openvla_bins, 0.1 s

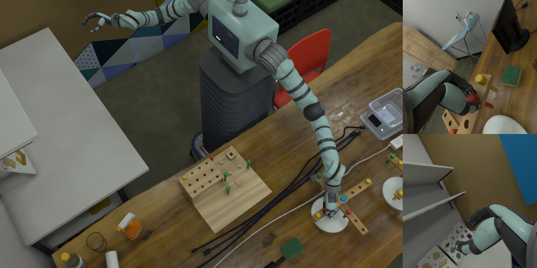R -515 -490 1718, -80 60 -6, -59 -76 28, 42, tips 13 12 104, 18 67 105, 3 67 105. L 529 324 1610, 4 53 85, -3 -85 53, 14, tips 13 -24 105, 18 -51 106, 3 -52 106. Base. Camera 1809, -3 -50 -87

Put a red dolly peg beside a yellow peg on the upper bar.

128 128 128 128 128 128 134 128 128 128 128 128 128 128 128 128 128 128 128 128 128 128 50 128 129 128 128 127 128 128 127 128 128 128 128
